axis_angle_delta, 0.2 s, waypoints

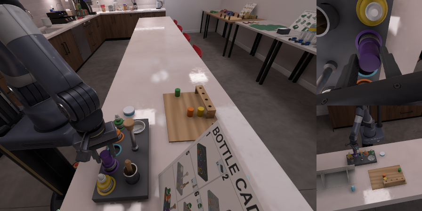R 352 -226 94, -1 0 -100, -93 -37 1, 38. Base. Camera 527 -490 508, 2 77 -63, 100 -6 -4

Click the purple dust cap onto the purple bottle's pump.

position: 0.0 -0.1 -0.1; gripper: 4.2
base: 0.0 0.0 0.0
